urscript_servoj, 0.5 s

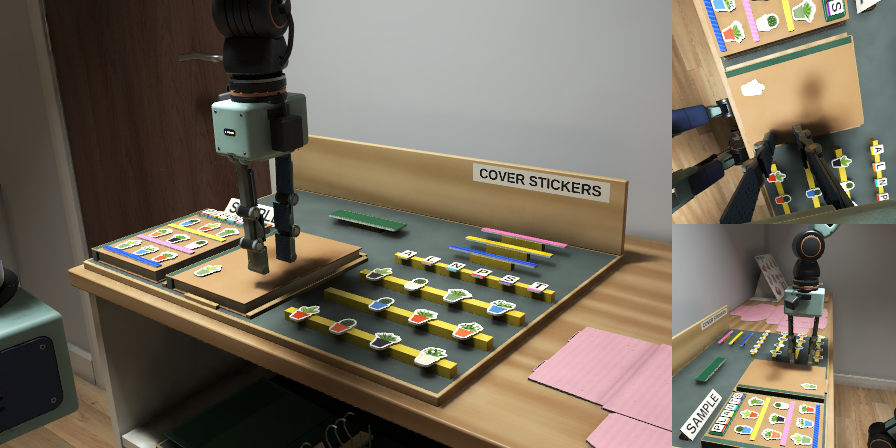R joints -3 29 13 118 -11 35 -72, 437 104 69, -1 0 -100, 99 11 -1, 34. Torso joints 346. Camera -84 -603 400, 63 71 -33, 73 -68 -6
servoj([-0.0492, 0.5042, 0.2330, 2.0629, -0.1905, 0.6028, -1.2645])
rq_move(193)
set_torso([0.346])

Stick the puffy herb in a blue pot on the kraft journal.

servoj([0.1575, 0.5614, 0.2002, 1.9434, -0.1730, 0.6564, -1.5274])
rq_move(174)
